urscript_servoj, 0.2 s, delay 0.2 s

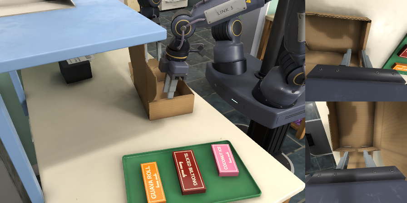R joints -11 24 3 94 -11 62 112, 473 -121 105, 5 21 -98, 100 -7 3, 42. L joints -24 31 -5 91 -22 57 22, 510 98 89, 17 -2 -99, 13 99 0, 28. Torso joints 367. Base. Camera 830 718 542, -32 -75 -58, -92 40 -1
servoj([-0.1980, 0.4132, 0.0481, 1.6469, -0.1877, 1.0749, 1.9568]) # right
rq_move(157) # right
servoj([-0.4202, 0.5326, -0.0942, 1.5922, -0.3804, 0.9920, 0.3832]) # left
rq_move(189) # left
set_torso([0.367])
set_base([0.000, 0.000, 0.0000])

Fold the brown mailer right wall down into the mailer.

servoj([0.0478, 0.2358, 0.1215, 1.7975, -0.1157, 0.9526, 1.1938]) # right
rq_move(252) # right
servoj([-0.4071, 0.5575, -0.1004, 1.6149, -0.3850, 0.9427, 0.3851]) # left
set_base([0.000, 0.000, -0.0001])
